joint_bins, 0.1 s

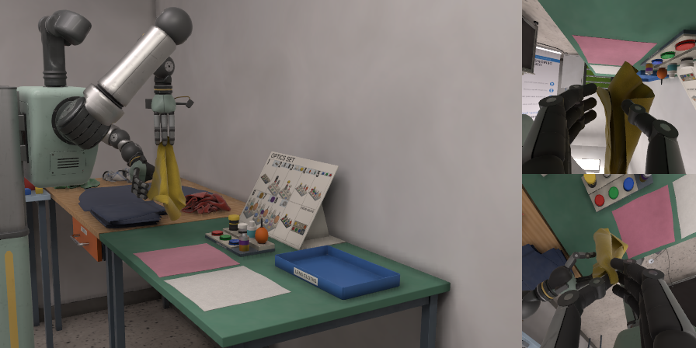R joints 138 12 -101 111 -71 43 -57, 390 16 350, 0 0 -100, -35 -94 0, 0, tips 0 -2 140, 23 11 147, 0 14 149, -23 11 146. L joints 92 75 -117 133 -17 22 -33, 368 79 176, -1 -91 -42, 100 -1 1, 36, tips 0 28 145, 23 -26 147, 0 -26 147, -23 -26 146. Torso joints 717. Base. Camera -323 -1808 566, 50 85 -17, 86 -51 0

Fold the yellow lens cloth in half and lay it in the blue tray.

128 128 128 128 128 128 128 0 128 128 128 128 128 128 128 128 128 128 128 128 128 128 128 128 128 128 128 74 128 128 128 128 128 128 128 128 128 128 128 128 128 128 128 128
